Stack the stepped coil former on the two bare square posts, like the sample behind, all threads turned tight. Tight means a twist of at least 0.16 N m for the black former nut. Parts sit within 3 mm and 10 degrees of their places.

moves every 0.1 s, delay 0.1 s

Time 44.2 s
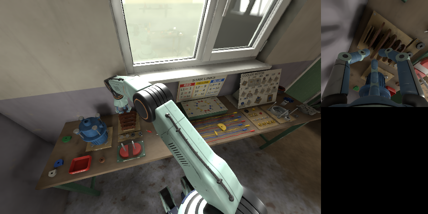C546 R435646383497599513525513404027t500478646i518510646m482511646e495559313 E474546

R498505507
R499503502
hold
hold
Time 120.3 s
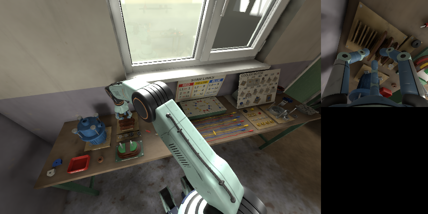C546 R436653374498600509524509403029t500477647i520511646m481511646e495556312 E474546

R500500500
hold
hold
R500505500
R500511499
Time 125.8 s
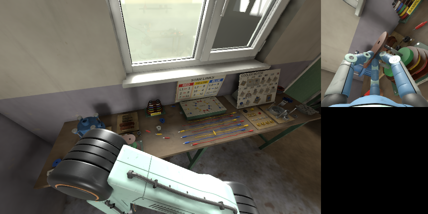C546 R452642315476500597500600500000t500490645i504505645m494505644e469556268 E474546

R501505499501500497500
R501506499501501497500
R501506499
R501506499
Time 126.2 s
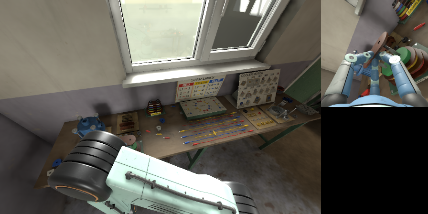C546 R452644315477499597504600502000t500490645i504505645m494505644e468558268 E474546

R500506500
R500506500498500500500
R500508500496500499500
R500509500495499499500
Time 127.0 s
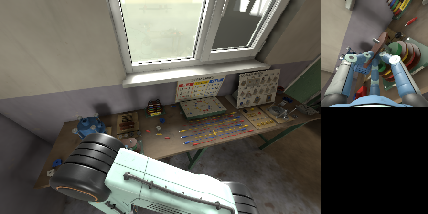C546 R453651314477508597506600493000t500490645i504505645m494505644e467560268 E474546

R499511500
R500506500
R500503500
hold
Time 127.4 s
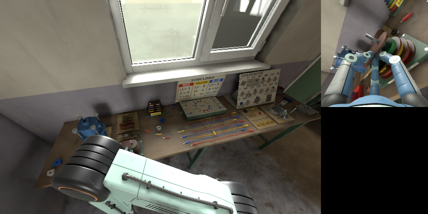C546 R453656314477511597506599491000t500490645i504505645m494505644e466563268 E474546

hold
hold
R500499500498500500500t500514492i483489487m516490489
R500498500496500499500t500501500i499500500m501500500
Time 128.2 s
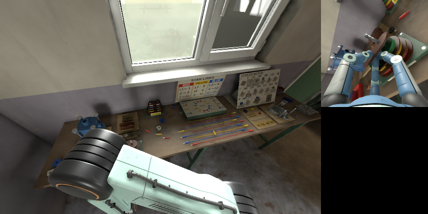C546 R453655314477522595509598480008t500487646i507508646m491508645e469557268 E474546

R501498492488500497500t500500499m499499499
R502500491487500497500t500501500i501499500
R502502493489500498500
R501502495493500498500t500500501i504501501m499500501
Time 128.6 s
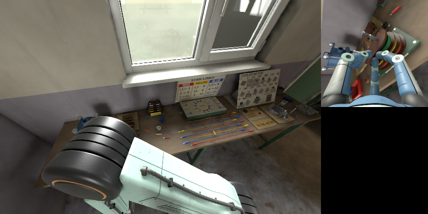C546 R454655310478539589513592463009t500486645i508508646m491507644e476546268 E474546

R500501498497500499500t500498501i505501501m497501502
Rm496501502
Ri503500500
Rt500499501i502500500
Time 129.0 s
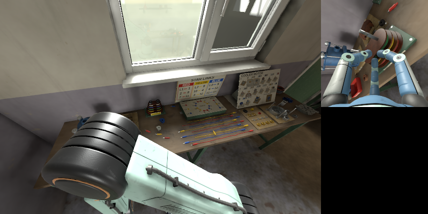C546 R454656309479543588514590459015t500484646i513508646m487508646e478543267 E474546

R500499499499500500500m498500501
R501499497497500499500t500499500
R503498495495500499500t500494500i505503500m494503501
R510497497493500498500t500482500i516509500m484509500
R516496501490500498500t500482500m484509500
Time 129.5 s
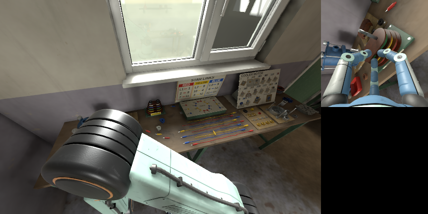C546 R454656308479547586515588455019t500482647i515509646m485508647e480540267 E474546

R521496508488500498500
R524497515487501497500
R523499517484501496500
R520499517482500496500
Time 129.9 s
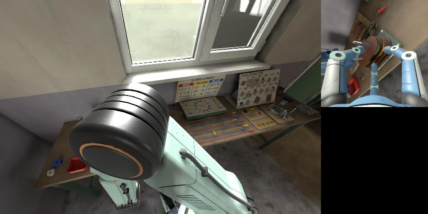C546 R463654311482562577518579441054t500465647i529517647m470517647e492531273 E474546

R521498520482500496500
R524498524484502497500
R523499529488504500500
R521499535492506502500
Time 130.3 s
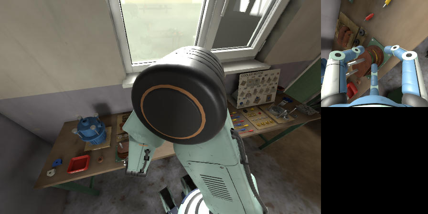C546 R473655319486580558521560423055t500464647i530517647m469517647e510522280 E474546

R517499536491507502500
R513500533489507501500
R510500526489506500500
R506499518490505499500
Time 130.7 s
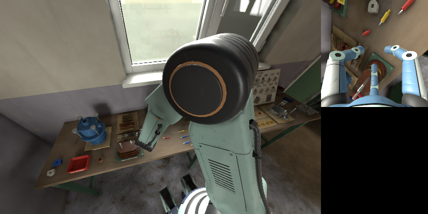C546 R481655334489588546511547413055t500464647i530517647m469517647e518520286 E474546

R504499513490503499500
R504499513490503499500
R505499514490503499500
R505500514489503498500
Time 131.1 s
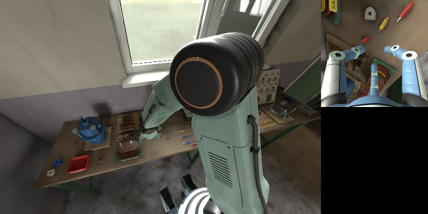C546 R483654341493594533506533406055t500464647i530517647m469517647e521521289 E474546

R505500514489503498500
R506500518488504498500
R509500527485507498500
R513503535486509498500
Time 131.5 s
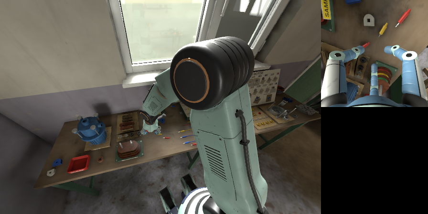C546 R486654347497598517501517401055t500464647i530517647m469517647e521524295 E474546

R517506541490509499500
R522510543494509499500
R525514542497509500500
R526516541499509500500
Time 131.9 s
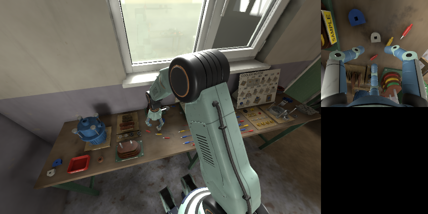C546 R493657364500600501488501401055t500464647i530517647m469517647e521533308 E474546

R524516538501508500500
R519514530501506500500
R513511520501504500500
R507507510501502499500
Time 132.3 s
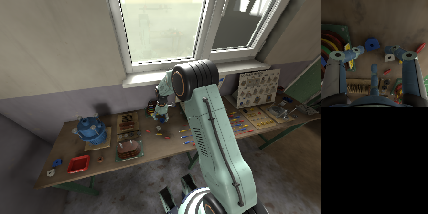C546 R503664380499600499476499403055t500464647i530517647m469517647e524543319 E474546

R502503503
R500502500
hold
hold
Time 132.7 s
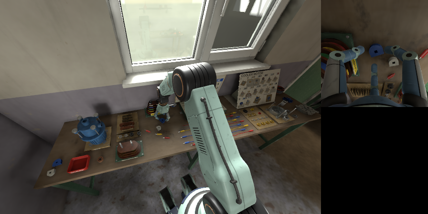C546 R505666383500600500474500403055t500464647i530517647m469517647e525545321 E474546

hold
R500505499
R500511498500499500500
R500515498500498500500
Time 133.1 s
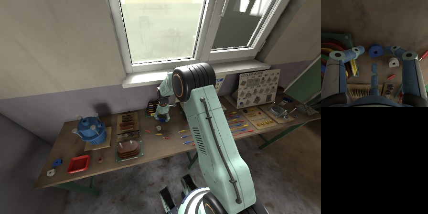C546 R505668382500600500474500403055t500464647i530517647m469517647e524545321 E474546

R501516498t500505500i496498500m505498500
R501512499
R500507499t500505500i496498500m505498500
R500503500t500505500i496497500m505497500
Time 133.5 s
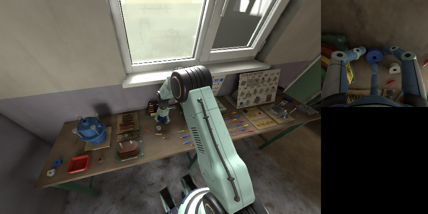C546 R505674382500600500476500403047t500469647i527516646m473516647e524548323 E474546

Rt500505500i496497500m505497500
Rt500505500i496497500
Rt500505500i496498500m505497500
Rt500505500i496498500m505497500
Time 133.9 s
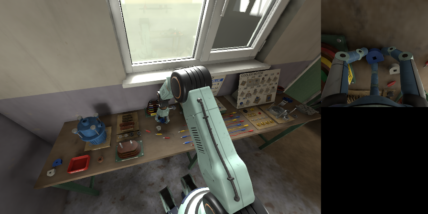C546 R505674382500600500476500403037t500474647i523513647m477514647e524548323 E474546

Rt500501499i499499499m502499499
R500501500t500506497i492495496m509494496
Rt500512495i485491493m516490492
Rt500516494i481489491m520488490
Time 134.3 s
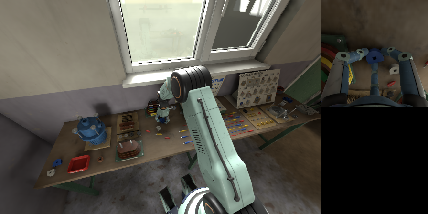C546 R505674382500600500476500403035t500475646i522512646m478513647e524548323 E474546

hold
R500498500t500510496i488493495m513492494
R500495500i489493495
R497490496
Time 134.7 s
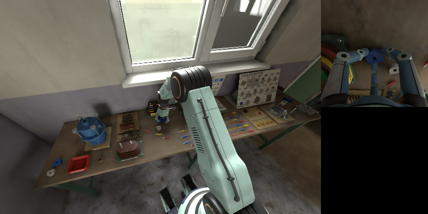C546 R505673382500600500476500403033t500476646i521512646m478513646e524548323 E474546

R491485489500502500500
R485481481500504500500
R478479472500505500500
R473479466499506500500
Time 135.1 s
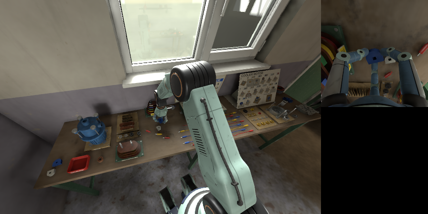C546 R500666375500600501472501404033t500476646i521512646m478513646e523543319 E474546

R471479464499507500500
R471480464499507501500t500512495i487492494m515491493
R471480463500507501500t500514495i485491493m517489492
R471479463500507500500t500515493i483490491m519488490
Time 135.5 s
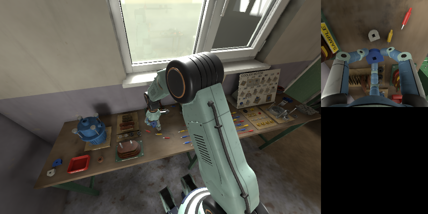C546 R488657360500600500462500407033t500476646i521512646m478513646e519533308 E474546

R471478463499507500500
R471477464499507500500
R472476465499506500500i483490492
R473476466499506501500
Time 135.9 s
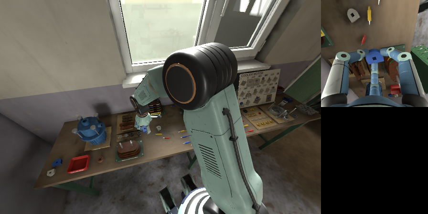C546 R475647344500600501453501412033t500476646i520512646m478513646e518526296 E474546

R473477465499507501500
R474484467499507500500
R476493470499506500500
R481501477499504500500
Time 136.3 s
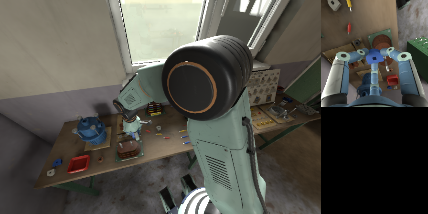C546 R463639329500600501444501417033t500476646i520512646m478513646e518521287 E474546

R488506485499503500500t500510496i489493495m513491494
R494506493
R498504498
R499502500500500501500
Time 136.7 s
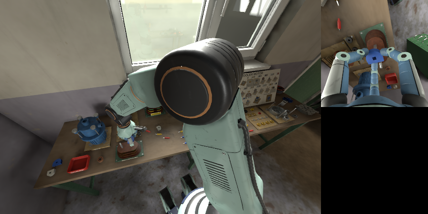C546 R459641323501600500441500419033t500476646i521512646m478513646e515522286 E474546

hold
hold
hold
R500500499500499500500
R499501498501498500500
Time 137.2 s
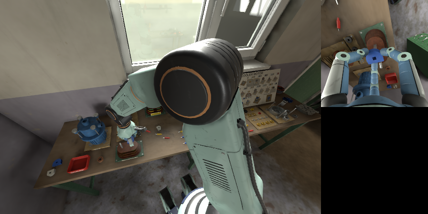C546 R459641323500600500441500419033t500476646i521512646m478513646e515522286 E474546

R498502498
R499504499501499499500
R500506500
R500507500
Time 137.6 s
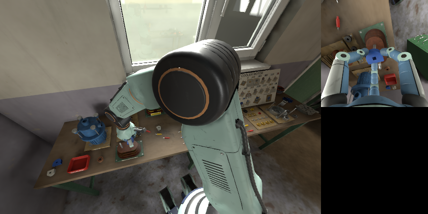C546 R458642322501600502443502418033t500476646i521512646m478513646e514522286 E474546

R500510500t500511496i489492495m514491493
R500515500t500513495i487491494m516490492
R500517500t500514494i485491493m518488491
R500516500t500510496i487495494m513492494
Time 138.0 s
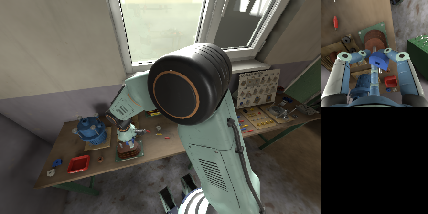C546 R458647322501600502443502418012t500485643i512505642m488506642e512523287 E474546

R500519500t500503500i495499499m505497499
R501521501t500503500i496499499m506497498
R501517501t500504499i496497498m507496497
R500510501t500507497i494495497m509493495
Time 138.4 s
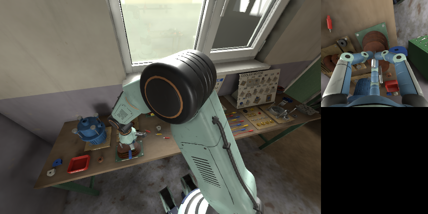C546 R458654322501600501443502418005t500488642i507505640m491506641e508527290 E474546

R500505500i493494497m509492495
hold
R501503501500500500500t500507497m508492495
hold
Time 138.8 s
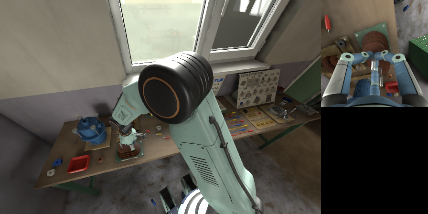C546 R458655322500600502443502418004t500488642i507504641m492506641e507528291 E474546

hold
Rt500504499i497497498m504496498
Rt500499500i499500500m501500500
Rt500498500i502501500m498501500
